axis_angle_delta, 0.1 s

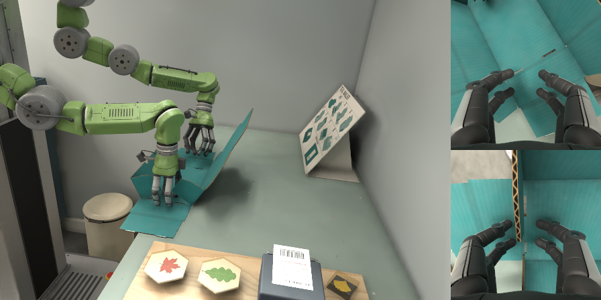R 466 -74 836, 1 -1 -100, 1 100 -1, 38, tips 19 -30 146, 18 24 144, -18 24 145, -18 -26 145. L 493 195 873, -3 -45 -89, -83 51 -23, 40, tips 18 28 146, 18 -28 146, -18 -28 146, -18 27 146. Base. Camera 727 -888 1381, -11 91 -41, 99 15 7

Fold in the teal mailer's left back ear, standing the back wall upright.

right position: -0.2 0.0 -1.3; rotation: 0.97 0.24 0.07 1.0; gripper: 4.4; thumb: -0.1 0.0 0.1; index: 0.0 0.6 0.2; middle: 0.0 0.5 0.2; ring: 0.0 -0.4 0.1
left position: 0.5 1.1 -0.1; rotation: -0.35 0.24 0.91 10.0; gripper: 4.0; thumb: 0.0 0.0 0.0; index: 0.0 0.0 0.0; middle: 0.0 0.0 0.0; ring: 0.0 0.1 0.0
base: 0.0 0.0 0.0
